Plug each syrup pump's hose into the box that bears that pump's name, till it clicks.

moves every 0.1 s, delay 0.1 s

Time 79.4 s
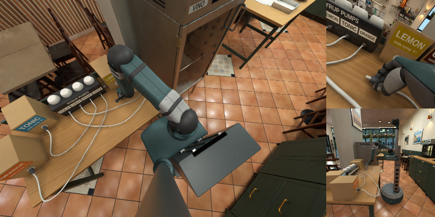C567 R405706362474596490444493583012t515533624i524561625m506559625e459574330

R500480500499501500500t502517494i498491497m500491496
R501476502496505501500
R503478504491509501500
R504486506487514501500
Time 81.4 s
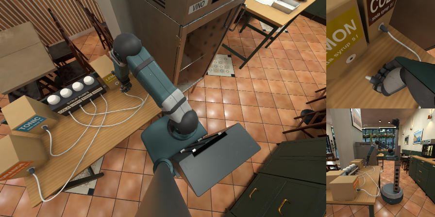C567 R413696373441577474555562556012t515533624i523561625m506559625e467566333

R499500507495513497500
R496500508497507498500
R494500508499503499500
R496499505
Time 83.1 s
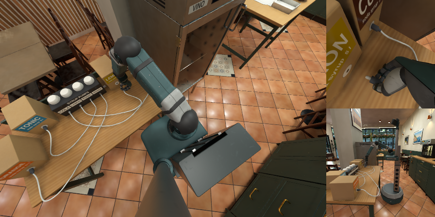C567 R411696377440577480568563538012t515533624i523561625m506559625e465569335

R488500512502499502500
R485500515502499502500
R485499514502498502500
R487499512
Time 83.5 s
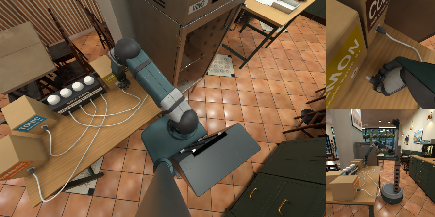C567 R407696381439577480566563541012t515533624i523561625m506559625e464572336

R490499510
R493500508
R495500506
R496500505
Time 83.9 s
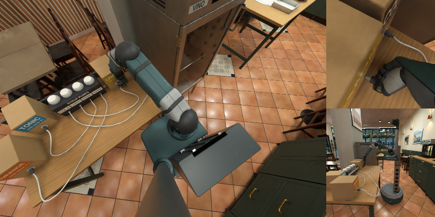C567 R402696386438576480565563542012t515533624i523561625m506559625e463576337

R496500504
hold
hold
R499499501
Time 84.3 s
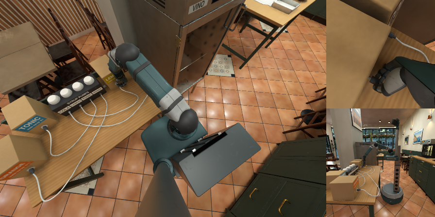C567 R400696387438576480565563542012t515533624i523561625m506559625e463578338

hold
Rt503521492i499489496m499490495
R497499502499502500500t505530487i498484495m499485493
R495498503498505499500t505531486i498484494m499484492
R493498504497505498500
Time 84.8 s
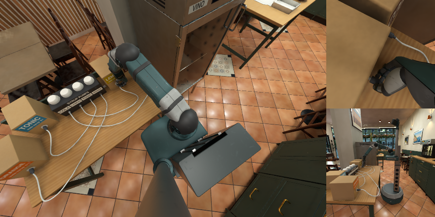C567 R400696387438576480566563541011t515533624i524561625m506559625e462578338

R492497504497504498500i497484494
R492497504
R491497504
R490497505
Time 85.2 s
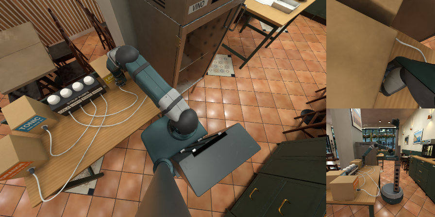C567 R399695388440578481570563534011t514534624i523561625m507559625e461581338

R489496506
R487496507
R485495508
R484495509
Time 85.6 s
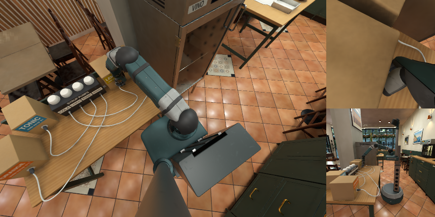C567 R398695388441578480571562534011t513536623i523563626m506561625e460582339

R484495510
R485495510502500502500
R485495510
hold
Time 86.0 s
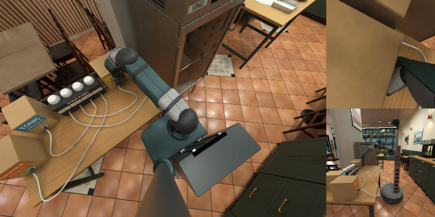C567 R396695390441578480571562533011t513537623i523563626m506562626e460584339

hold
hold
R493495506
hold
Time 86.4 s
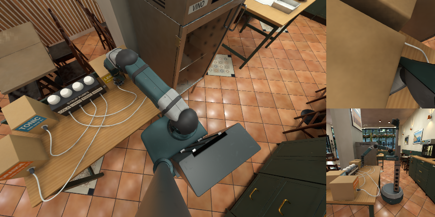C567 R395695390440578480571562534011t513537623i523563626m506562626e460585339

hold
R498496503501500501500
R502499499500501500500t505526488m499482491
R504500498t502513495i499491497m499491496
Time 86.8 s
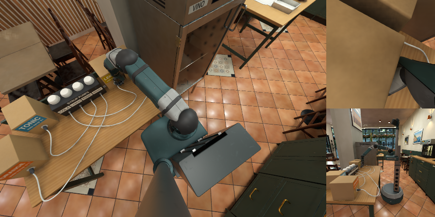C567 R395695390440578481571562534011t514537623i523563626m507562626e460585339

R503500498500500500500t499500500i500501500m500501500
Rt499499500i499503500m500503500
Rt499497500i499505500m500505500
Rt500490500i500509499m499509499
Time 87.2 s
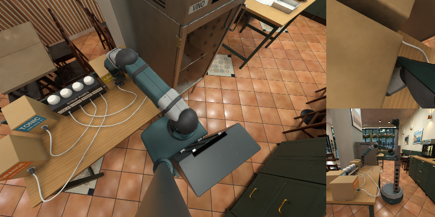C567 R395695390440578481571562533015t513534623i523565626m507564626e460584338

Rt501489500i500506499m500507499
Rt502492501i501502500m500503500
hold
R504495500m500499500
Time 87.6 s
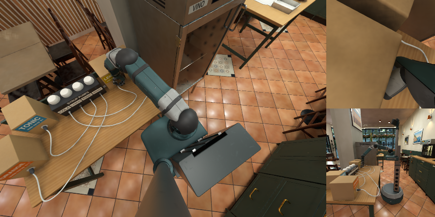C567 R395695390440578481571562533033t514524624i524571625m506571626e460584338

R511488500500501500500
R518482497500502500500
R523481491
R524483484500501500500
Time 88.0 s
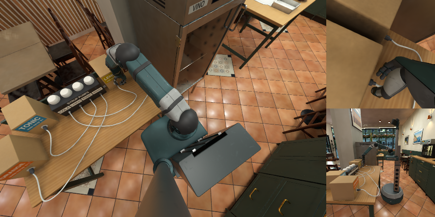C567 R401690389440578482571562532032t515523624i524571626m506571626e463578338

R523487479
R524486475
R526482472
R527479470
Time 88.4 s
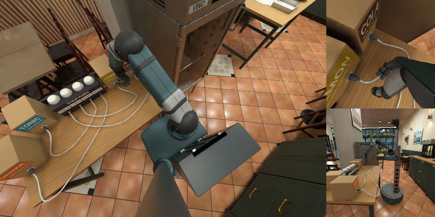C567 R412683379439578483571563532032t515523624i524571626m506571626e469564333

R528477469499499499500
R525479472
R521483477
R516487482500499500500
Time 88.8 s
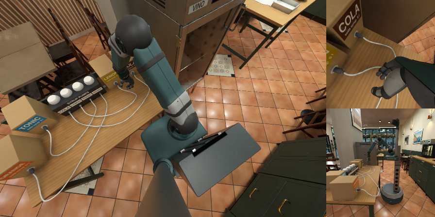C567 R423674367440578482571562532032t515523624i524571626m506571626e477550325

R511491487
R506495493
R502498497
hold
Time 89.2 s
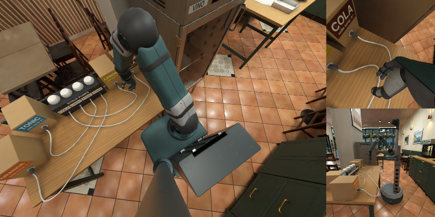C567 R428671362440578482571563533032t515523624i524571626m506571626e481544320

R500500500
hold
hold
hold
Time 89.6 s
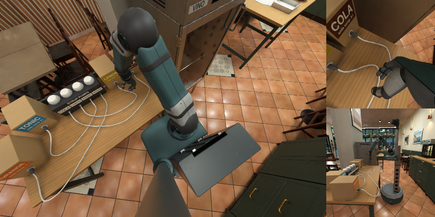C567 R428671362440578482571562533032t515523624i524571626m506571626e481544320

hold
hold
hold
hold
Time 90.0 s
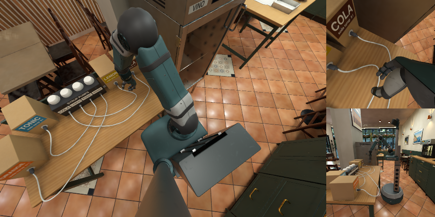C567 R428671362440578482571562533032t515523624i524571626m506571626e481544320

done
